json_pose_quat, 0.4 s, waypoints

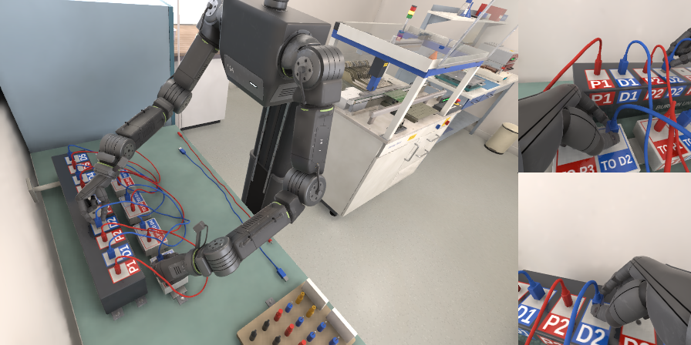R 576 49 114, 5 66 -75, 100 -6 1, 3, tips 14 29 104, 14 51 105, 6 38 53, -8 36 47, -18 35 42. L 478 216 61, 0 -72 -69, -100 -5 5, 3, tips 14 -27 104, 14 -48 105, 5 -38 52, -9 -36 47, -18 -35 43. Base. Camera 611 612 743, -56 -53 -64, -77 61 18
{"right": {"position": [0.576, 0.049, 0.114], "rotation": [0.238, -0.679, -0.643, -0.261], "gripper": 0.003, "thumb": [0.014, 0.029, 0.104], "index": [0.014, 0.051, 0.105], "middle": [0.006, 0.038, 0.053], "ring": [-0.008, 0.036, 0.047], "little": [-0.018, 0.035, 0.042]}, "left": {"position": [0.478, 0.216, 0.061], "rotation": [0.287, 0.675, -0.626, 0.266], "gripper": 0.003, "thumb": [0.014, -0.027, 0.104], "index": [0.014, -0.048, 0.105], "middle": [0.005, -0.038, 0.052], "ring": [-0.009, -0.036, 0.047], "little": [-0.018, -0.035, 0.043]}, "base": [0.000, 0.000, 0.000]}

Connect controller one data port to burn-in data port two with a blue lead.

{"right": {"position": [0.577, 0.051, 0.115], "rotation": [0.238, -0.680, -0.644, -0.258], "gripper": 0.002, "thumb": [0.014, 0.028, 0.104], "index": [0.014, 0.052, 0.105], "ring": [-0.009, 0.036, 0.047], "little": [-0.018, 0.036, 0.042]}, "left": {"position": [0.477, 0.214, 0.061], "rotation": [0.288, 0.676, -0.626, 0.264], "gripper": 0.000, "thumb": [0.014, -0.026, 0.104], "index": [0.013, -0.049, 0.105], "little": [-0.018, -0.034, 0.044]}}
